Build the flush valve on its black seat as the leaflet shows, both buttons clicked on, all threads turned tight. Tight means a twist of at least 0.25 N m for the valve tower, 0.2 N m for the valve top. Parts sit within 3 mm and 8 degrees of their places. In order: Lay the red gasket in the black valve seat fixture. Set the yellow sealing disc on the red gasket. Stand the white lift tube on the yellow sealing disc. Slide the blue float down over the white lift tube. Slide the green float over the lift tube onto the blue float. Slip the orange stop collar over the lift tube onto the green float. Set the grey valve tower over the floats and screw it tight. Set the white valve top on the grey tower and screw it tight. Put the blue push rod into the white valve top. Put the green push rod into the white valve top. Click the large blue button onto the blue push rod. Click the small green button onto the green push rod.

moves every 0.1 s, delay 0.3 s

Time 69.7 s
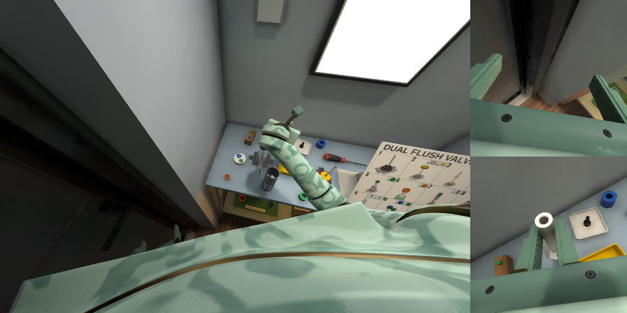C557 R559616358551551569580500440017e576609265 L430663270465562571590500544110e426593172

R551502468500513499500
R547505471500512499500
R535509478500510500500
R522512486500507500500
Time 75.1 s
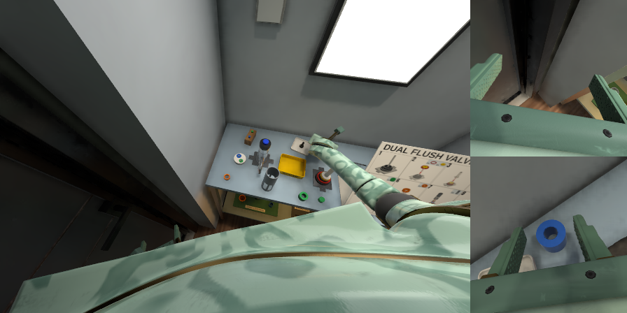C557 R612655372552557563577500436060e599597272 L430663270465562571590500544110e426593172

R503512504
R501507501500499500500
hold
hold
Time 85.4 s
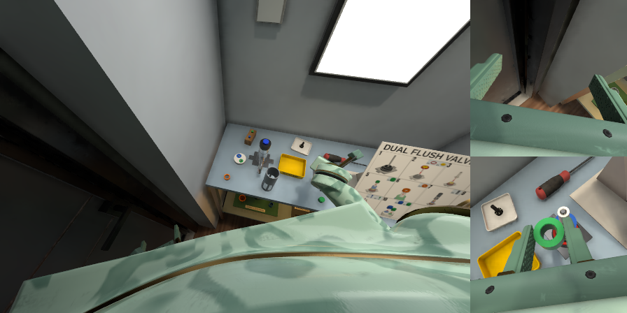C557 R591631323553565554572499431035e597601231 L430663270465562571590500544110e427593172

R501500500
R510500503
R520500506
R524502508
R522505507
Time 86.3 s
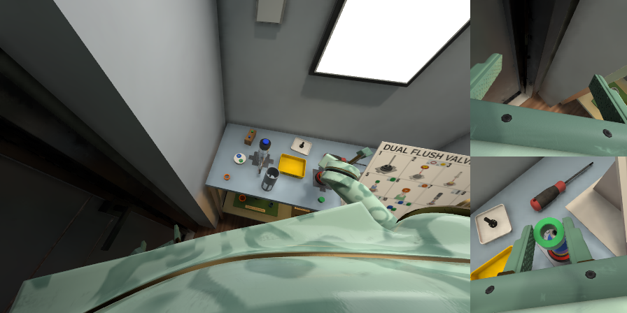C557 R600632326553565555572500430035e603597232 L430663270465562571590500544110e426593172

hold
R500502500
hold
hold
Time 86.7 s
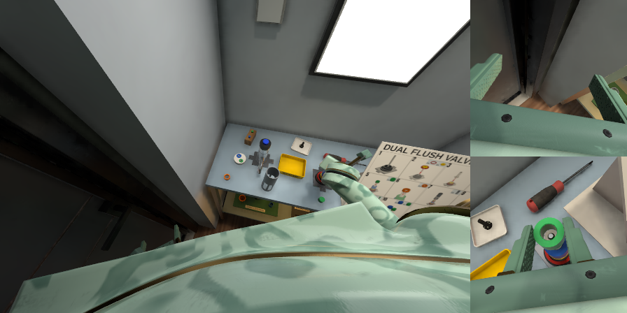C557 R602636326553564555572500430035e604596232 L430663270465562571590500544110e426593172

R500512500
R500524500
R500525500
R499518500500500500514
R499510500
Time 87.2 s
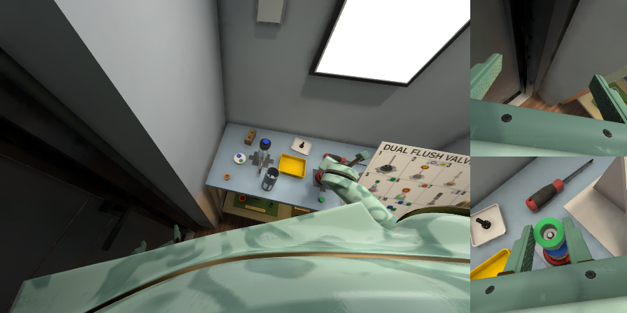C557 R602640326554565555572500430035e604596232 L430663270465562571590500544110e426593172

hold
hold
hold
hold
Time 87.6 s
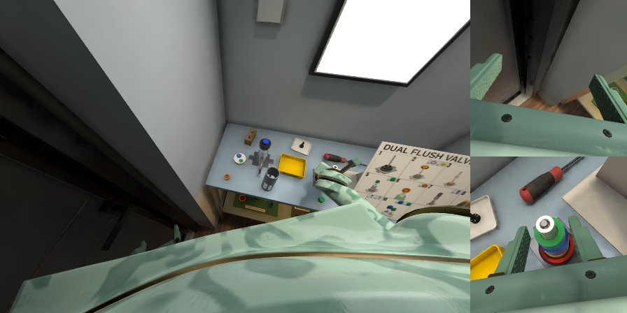C557 R601647326554564555572500430049e603597233 L430663270465562571590500544110e426593172

R493492492500498500500
R483485484500496500500
R471485476501491500500
R461491472502486499496
R456497470502483498500
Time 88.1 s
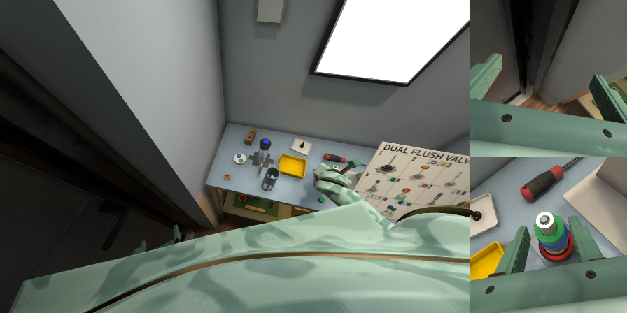C557 R598644323552565556573500432049e603596230 L430663270465562571590500544110e426593172

R453502470502482499500
R452505470502482499500
R451506471502482499500
R449506474502481499500
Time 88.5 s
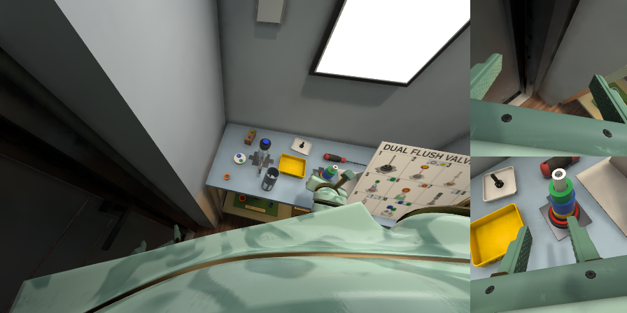C557 R581642312539562568587500450045e605591221 L430663270465562571590500544110e426593172

R447507478502481500500
R445508483502482500500
R443509488502482500500
R441509494502481500500
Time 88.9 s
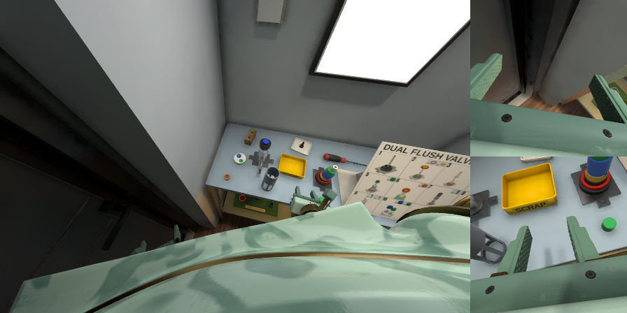C557 R563643302524560576596500471045e605590219 L430663270465562571590500544110e426593172

R441509499503481500500
R442509506503481500500
R443509512502482501500
R445509520501482501500e483520537
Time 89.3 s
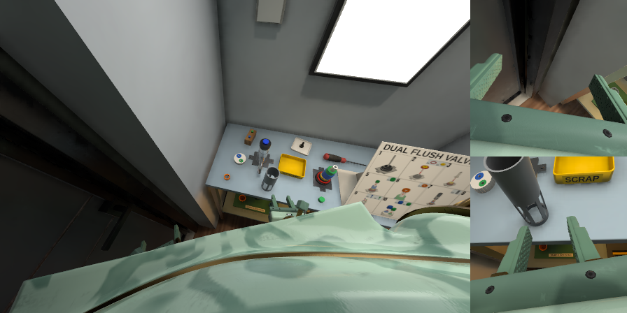C557 R536647298501557582600500499045e598597222 L430663270465562571590500544110e426593172

R447509526502481501500
R453509534502481501500
R457508539502481501500
R460509541502481501500
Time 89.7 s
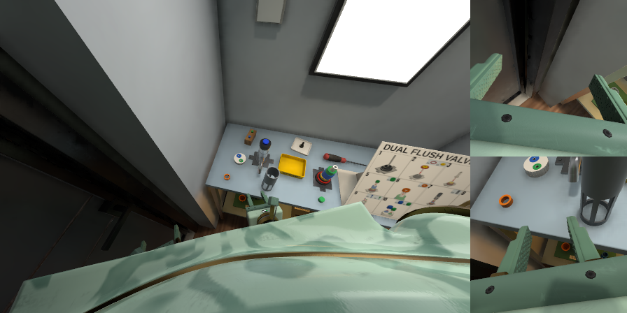C557 R513651305479554582597500524045e591605236 L430663270465562571590500544110e427593172

R463512540501482501500
R471515534501485501500
R479515526501488501500
R489510514500492501500
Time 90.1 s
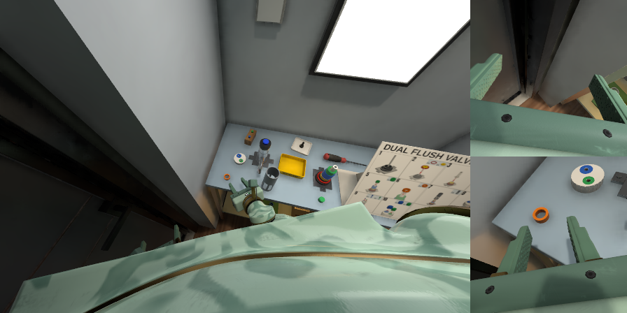C557 R497655320458551575588500548045e585608256 L430663270465562571590500544110e426593172

R496503506
hold
hold
R498507503
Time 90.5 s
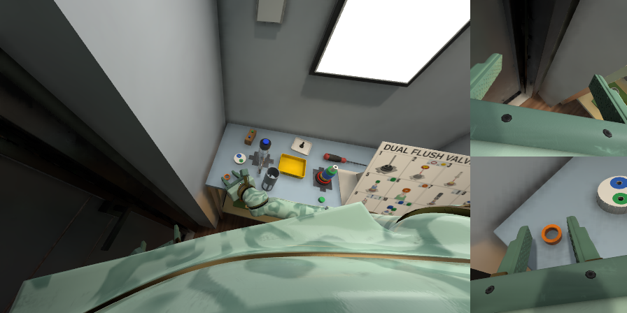C557 R491659327449550570581501558045e583607264 L430663270465562571590500544110e426593172

R496513506
R496514506
R497511504
R498507502
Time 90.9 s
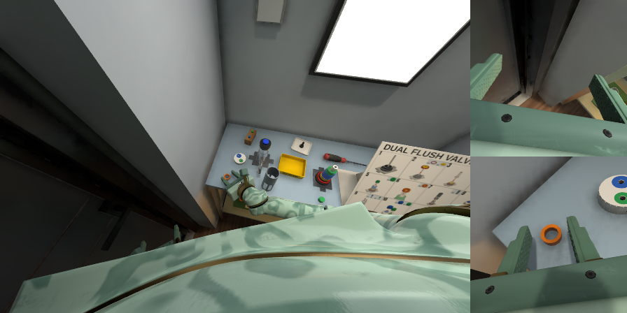C557 R490662329449550570581501558045e581608265 L430663270465562571590500544110e426593172

hold
hold
R501499500500500500479
hold
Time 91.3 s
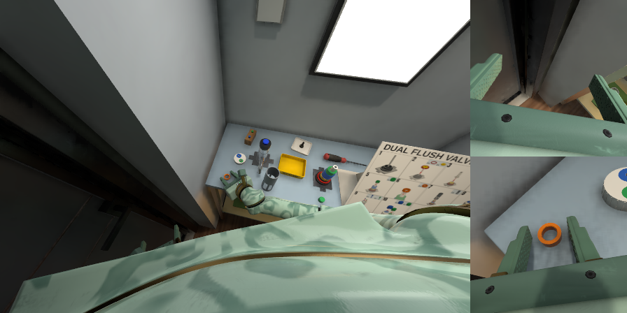C557 R489665330449550570581501558045e578609265 L430663270465562571590500544110e426593172

hold
hold
hold
R500500500500500500494
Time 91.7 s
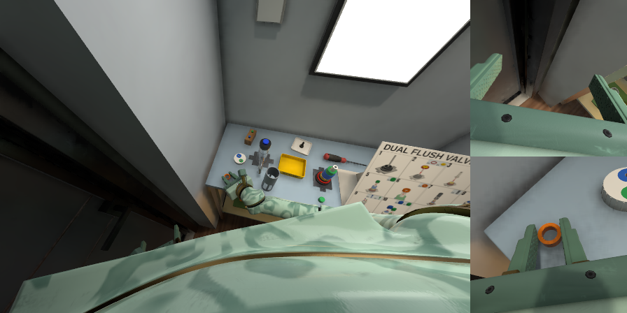C557 R489665330449550570581501558028e578608265 L430663270465562571590500544110e426593172

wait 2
R502489497500502500500
R507479493500505500500
R518477483500509500500
R528482472500512500500
R536488465501514500500
R540492462501515500500
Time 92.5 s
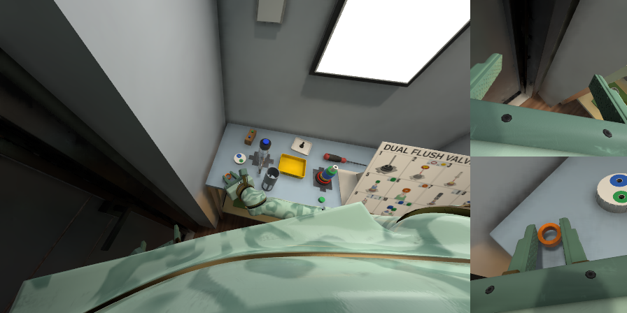C557 R493659326454550573585501553028e582608261 L430663269465562571590500544110e427593172

R543495462501516500500
R546495465501516500500
R550493472501516499500
R554491478500516499500
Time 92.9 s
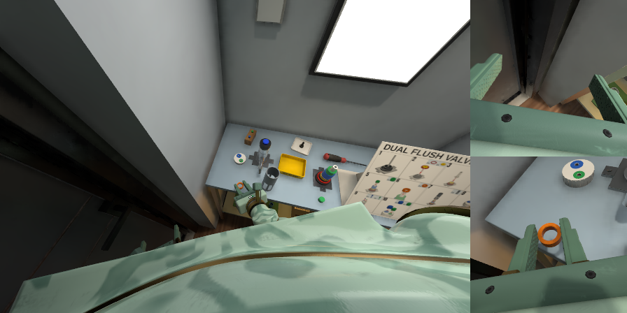C557 R508655311469551581594501535028e590606243 L430663270465562571590500544110e426593172

R557489487500516500500
R558488494501516500500
R558486502501516499500
R557484507501516499500
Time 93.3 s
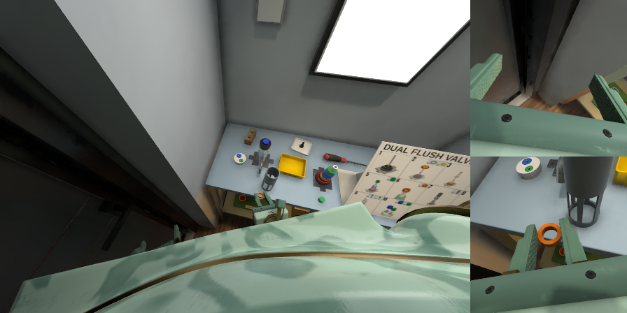C557 R527652302486551585599501516028e597601231 L430663270465562571590500544110e426593172

R555483513500516500500
R553481518500516500500e515485499
R551479523500517499500e512489502
R549478526501517499500
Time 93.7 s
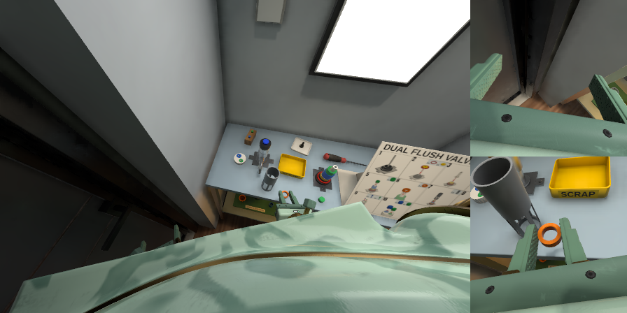C557 R553645304507551586600500492028e608590224 L430663270465562571590500544110e426593172

R546477529501516500500
R544477531500515500500
R541479531500515499500
R536484528500514499500
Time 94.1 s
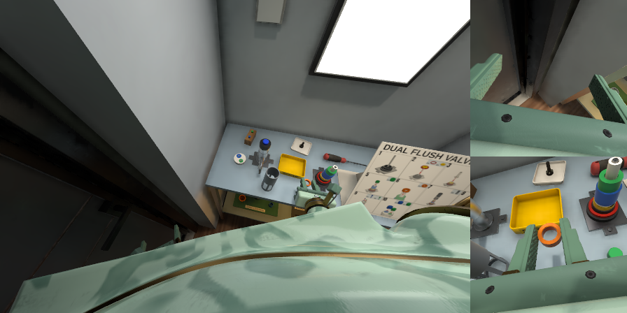C557 R573637314526550582595500470028e612587225 L430663270465562571590500544110e426593172

R526493520500510500500
R516501512500506500500
R508503506
hold
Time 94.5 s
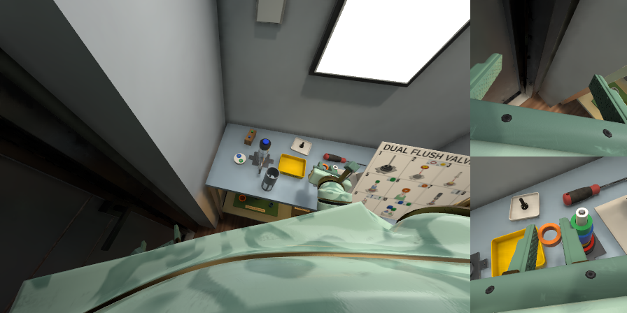C557 R587630324540550577589500454028e612588228 L430663270465562571590500544110e426593172

hold
hold
R511500500
R522501501501500500500
R527503501
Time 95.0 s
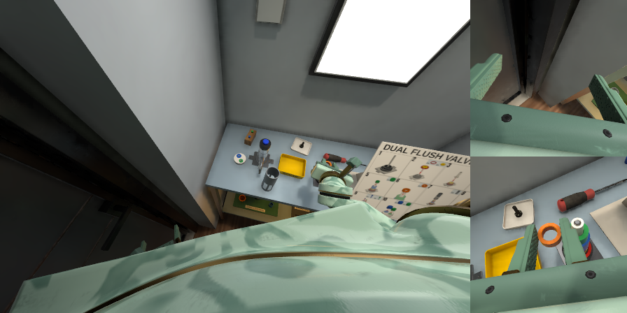C557 R590631326543550575587500451028e611589230 L430663270465562571590500544110e426593172

R524505500
R515508500
R506509500
R502510500
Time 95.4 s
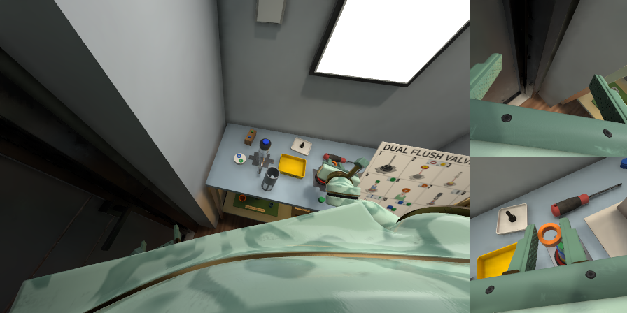C557 R597632326542550576587500451028e616585230 L430663270465562571590500544110e426593172

R500509500
R500506500
hold
hold
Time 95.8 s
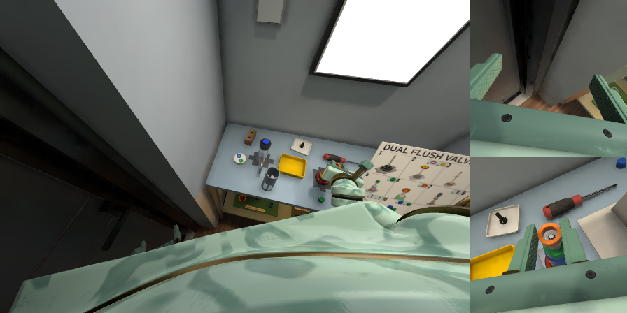C557 R601636326543550576587500451028e617583230 L430663270465562571590500544110e426593172

hold
R500506500
R500512500
R500512500
